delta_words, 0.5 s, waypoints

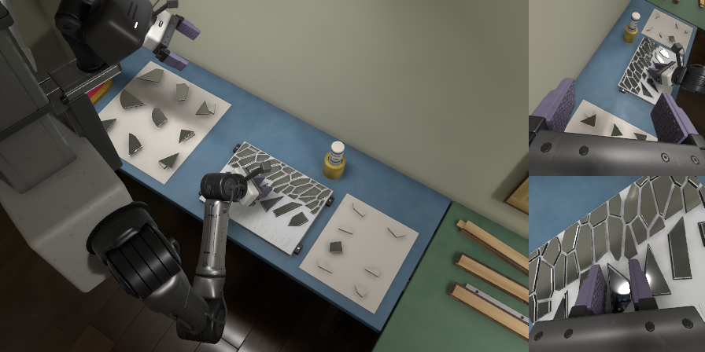R -19 1279 659, 61 71 37, 52 0 -86, 30. L -203 982 897, 80 57 -18, -23 0 -97, 94. Base. Camera 1323, -1 88 48, 100 1 0

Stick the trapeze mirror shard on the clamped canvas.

R right 9 up 103 near 16 tipaway 0 open 56 L right 0 B500500500
